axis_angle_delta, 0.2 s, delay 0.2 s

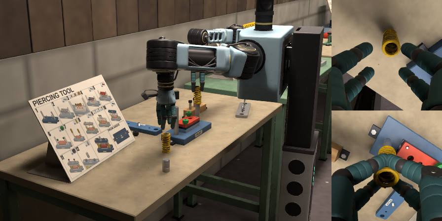R 347 -150 182, 0 -2 -100, -35 94 -2, 0, tips 19 -3 128, 19 4 128, -19 13 130, -19 -13 131. L 366 157 120, 0 0 -100, 58 -82 0, 33, tips 18 25 131, 19 -25 131, -19 -25 131, -19 25 131. Base. Camera -237 1608 665, 37 -88 -30, -92 -38 -1

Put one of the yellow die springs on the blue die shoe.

right position: 0.0 0.0 -7.0; rotation: 0.89 -0.43 0.13 0.1; thumb: -0.1 0.2 -0.1; index: 0.0 -0.9 -0.4; middle: 0.0 -1.4 -0.6; ring: 0.0 1.7 -0.8
left position: -0.1 0.0 0.0; gripper: 3.3; thumb: 0.0 -0.1 0.0; index: 0.0 0.1 0.0; middle: 0.0 0.0 0.0; ring: 0.0 -0.1 0.0
base: 0.0 0.0 0.0
